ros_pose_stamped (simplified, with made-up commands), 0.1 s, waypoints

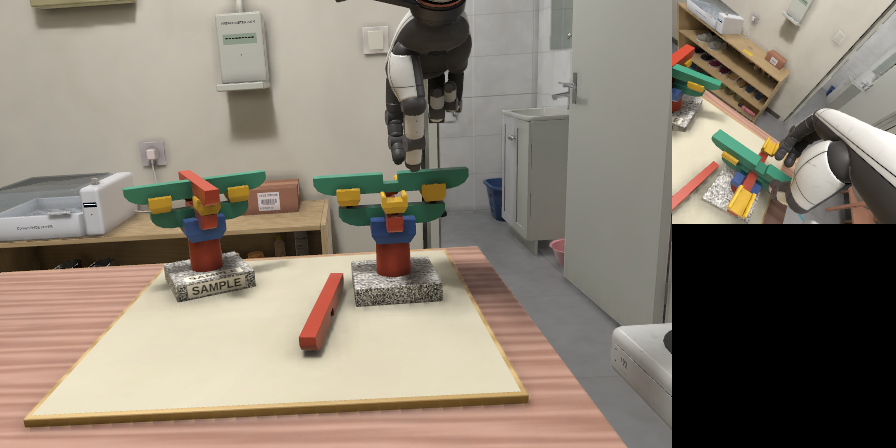R 511 -34 210, 2 -2 -100, 1 -100 2, 32, tips 21 40 177, 33 93 178, 9 93 178, -14 57 90, -30 56 83. Base. Camera 611 768 324, 1 -97 -25, -100 1 -6
pose: {position: {x: 0.5107, y: -0.0338, z: 0.2095}, orientation: {x: 1.000, y: 0.004, z: 0.012, w: 0.008}}
gripper: {position: 0.0324}
thumb: {thumb_x: 0.0209, thumb_y: 0.0396, thumb_z: 0.1766}
index: {index_x: 0.0333, index_y: 0.0935, index_z: 0.1776}
middle: {middle_x: 0.0089, middle_y: 0.0931, middle_z: 0.1778}
ring: {ring_x: -0.0141, ring_y: 0.0574, ring_z: 0.0902}
little: {little_x: -0.0304, little_y: 0.0556, little_z: 0.0830}
base: {forward: 0.0000, left: 0.0000, turn_left: 0.000}

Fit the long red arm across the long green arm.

pose: {position: {x: 0.5369, y: -0.0154, z: 0.2159}, orientation: {x: 0.991, y: 0.137, z: 0.012, w: 0.002}}
gripper: {position: 0.0323}
thumb: {thumb_x: 0.0211, thumb_y: 0.0393, thumb_z: 0.1766}
index: {index_x: 0.0333, index_y: 0.0936, index_z: 0.1776}
middle: {middle_x: 0.0088, middle_y: 0.0931, middle_z: 0.1777}
ring: {ring_x: -0.0141, ring_y: 0.0575, ring_z: 0.0931}
little: {little_x: -0.0300, little_y: 0.0557, little_z: 0.0834}
base: {forward: -0.0004, left: 0.0000, turn_left: 0.000}
